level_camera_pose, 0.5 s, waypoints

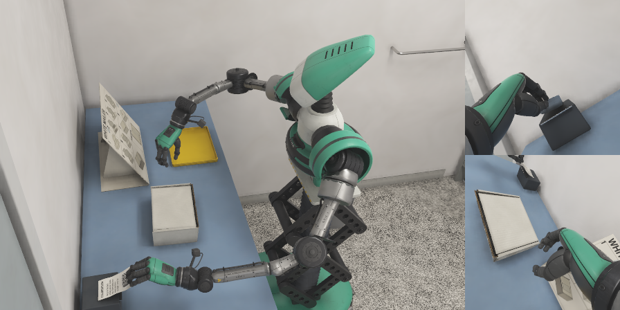R -202 1137 1402, -1 100 -1, -65 -1 -76, 40, tips 15 19 124, 23 73 125, 6 74 125, -10 40 66, -21 39 60. L -266 1177 892, -88 48 -1, 48 88 1, 0, tips 15 -42 124, 21 -54 126, 4 -54 125, -12 -50 121, -27 -51 109. Base. Camera 2150, 2 62 79, 100 -3 0
R449784600499600499435499424040t500500500i500500500m500500500r500500500l500500500 L433794473412548499548588501000t500500500i500500500m500500500r500500500l500500500 B500500500

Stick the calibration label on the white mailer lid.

R450784600499600499435499424040t500500499i500500501m500501500 L438778474412547499547588501000t501487495i499508497m500504498r499500500
